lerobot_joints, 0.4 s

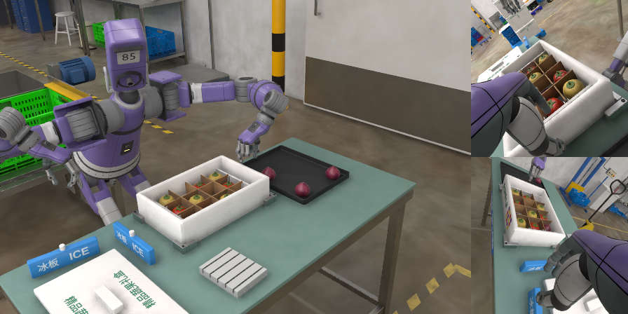R joints 145 99 -76 109 122 -93 -32, 359 -391 233, 0 1 -100, 62 78 0, 32, tips 15 23 124, 21 70 126, 4 70 126, -13 70 122. L joints 126 56 -82 86 126 -87 -66, 507 218 128, -5 -1 -100, 16 99 -1, 29, tips 15 -16 125, 15 -77 125, 7 -43 74, -10 -40 66. Torso joints 300. Base. Camera 1586 -831 905, -66 60 -46, 69 72 -4
{"right_j1.pos": 144.7, "right_j2.pos": 98.8, "right_j3.pos": -75.9, "right_j4.pos": 108.7, "right_j5.pos": 121.7, "right_j6.pos": -92.6, "right_j7.pos": -31.9, "right_grip.pos": 34, "right_thumb_x.pos": 15.1, "right_thumb_y.pos": 22.9, "right_thumb_z.pos": 124.5, "right_index_x.pos": 21.4, "right_index_y.pos": 69.8, "right_index_z.pos": 125.8, "right_middle_x.pos": 4.0, "right_middle_y.pos": 70.4, "right_middle_z.pos": 125.6, "right_ring_x.pos": -13.1, "right_ring_y.pos": 70.4, "right_ring_z.pos": 121.8, "left_j1.pos": 125.6, "left_j2.pos": 56.0, "left_j3.pos": -81.7, "left_j4.pos": 85.6, "left_j5.pos": 125.9, "left_j6.pos": -86.9, "left_j7.pos": -66.4, "left_grip.pos": 31, "left_thumb_x.pos": 15.3, "left_thumb_y.pos": -15.7, "left_thumb_z.pos": 124.8, "left_index_x.pos": 14.7, "left_index_y.pos": -76.9, "left_index_z.pos": 125.4, "left_middle_x.pos": 6.5, "left_middle_y.pos": -43.3, "left_middle_z.pos": 74.3, "left_ring_x.pos": -9.9, "left_ring_y.pos": -40.3, "left_ring_z.pos": 66.0, "t1.pos": 299.9, "forward.pos": 0.0, "left.pos": 0.0, "turn_left.pos": 0.0}

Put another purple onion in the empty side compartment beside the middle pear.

{"right_j1.pos": 144.5, "right_j2.pos": 99.0, "right_j3.pos": -76.2, "right_j4.pos": 109.0, "right_j5.pos": 121.5, "right_j6.pos": -92.2, "right_j7.pos": -32.1, "right_grip.pos": 34, "right_thumb_x.pos": 15.3, "right_thumb_y.pos": 22.9, "right_thumb_z.pos": 124.5, "right_index_x.pos": 21.3, "right_index_y.pos": 69.8, "right_index_z.pos": 125.8, "right_middle_x.pos": 4.0, "right_middle_y.pos": 70.5, "right_middle_z.pos": 125.6, "right_ring_x.pos": -13.1, "right_ring_y.pos": 70.5, "right_ring_z.pos": 121.8, "left_j1.pos": 124.9, "left_j2.pos": 64.2, "left_j3.pos": -83.0, "left_j4.pos": 86.3, "left_j5.pos": 124.3, "left_j6.pos": -81.3, "left_j7.pos": -58.7, "left_grip.pos": 31, "left_thumb_x.pos": 15.4, "left_thumb_y.pos": -15.4, "left_thumb_z.pos": 124.8, "left_index_x.pos": 14.8, "left_index_y.pos": -76.5, "left_index_z.pos": 125.3, "left_middle_x.pos": 6.5, "left_middle_y.pos": -43.3, "left_middle_z.pos": 74.4, "left_ring_x.pos": -9.9, "left_ring_y.pos": -40.2, "left_ring_z.pos": 65.7, "t1.pos": 302.6, "forward.pos": 0.2, "left.pos": -0.2, "turn_left.pos": 0.0}
